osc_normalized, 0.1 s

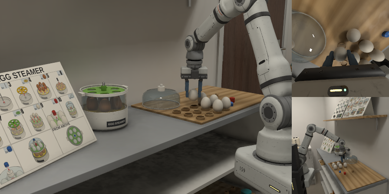R 90 -502 72, 0 0 -100, -90 43 0, 42. Base. Camera 998 974 477, -41 -88 -24, -91 42 0

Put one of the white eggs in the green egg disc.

[0.127, 0.031, 0.057, -0.009, 0.001, 0.063, 0.32, 0.000, 0.000, 0.000]
